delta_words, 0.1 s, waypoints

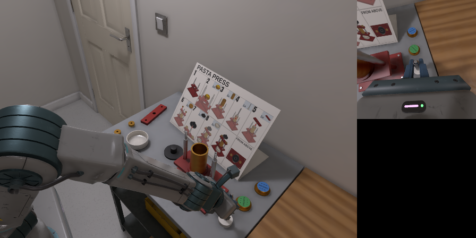R 164 662 411, 55 75 36, 56 -1 -83, 13. Camera 1641, 1 65 76, 100 -2 0

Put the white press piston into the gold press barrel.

R left 5 up 37 away 2 tipaway 0 close 13
